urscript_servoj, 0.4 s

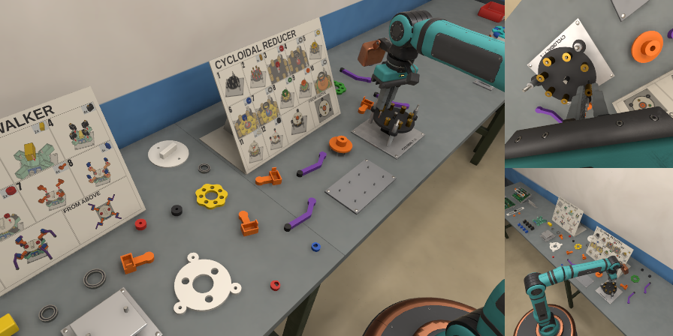R joints 3 -2 101 0 81 1, 640 -26 108, -1 0 -100, 6 100 0, 13. Base. Camera -38 772 741, 63 -36 -69, -43 -90 7
servoj([0.0462, -0.0262, 1.7555, 0.0020, 1.4146, 0.0160])
rq_move(225)
set_base([0.000, 0.000, 0.0000])

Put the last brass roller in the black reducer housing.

servoj([0.0467, -0.0254, 1.7678, 0.0021, 1.4018, 0.0155])
rq_move(255)
